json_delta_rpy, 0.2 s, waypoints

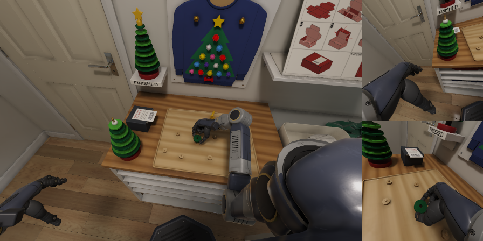R 443 -253 49, -10 38 -92, 97 26 0, 21, tips 15 21 124, 15 70 125, 6 44 71, -10 40 64, -21 39 57. L 332 271 167, 0 -26 -97, -100 0 0, 96, tips 15 12 123, 21 -106 124, 4 -106 125, -13 -107 122, -28 -104 102. Base. Head -22 50. Camera 103 -29 656, 60 -24 -77, -37 -93 0

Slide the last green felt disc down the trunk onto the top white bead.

{"right": {"position": {"x": 5.0, "y": 15.8, "z": 46.5}, "grip": 0.06, "thumb": {"thumb_x": 1.1, "thumb_y": 13.7, "thumb_z": -2.9}, "index": {"index_x": 1.8, "index_y": -13.7, "index_z": -3.0}, "middle": {"middle_x": 0.0, "middle_y": 0.0, "middle_z": -3.0}, "ring": {"ring_x": 0.0, "ring_y": 0.0, "ring_z": -3.0}, "little": {"little_x": 1.0, "little_y": 1.0, "little_z": -2.0}}, "left": {"position": {"x": -0.1, "y": 0.1, "z": 0.0}}}
